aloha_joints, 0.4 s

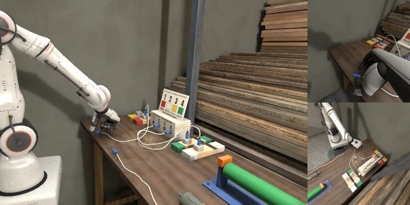R joints -20 -10 143 55 42 -77, 362 291 17, -28 31 -91, 74 67 1, 19, tips 24 38 155, 24 95 156, 9 62 105, -14 58 94, -31 55 84. Torso joints 398. Base. Camera 266 -809 443, 33 91 -24, 94 -33 5
[-0.353, -0.174, 2.487, 0.969, 0.728, -1.338, 0.14, 0.024, 0.038, 0.155, 0.024, 0.095, 0.156, 0.009, 0.062, 0.105, -0.014, 0.058, 0.094, -0.031, 0.055, 0.084, 0.398, 0.000, 0.000, 0.000]

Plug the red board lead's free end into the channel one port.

[-0.329, -0.106, 2.446, 0.931, 0.819, -1.464, 0.09, 0.024, 0.043, 0.155, 0.024, 0.090, 0.156, 0.009, 0.062, 0.106, -0.014, 0.056, 0.094, -0.030, 0.055, 0.084, 0.398, 0.000, 0.000, 0.000]
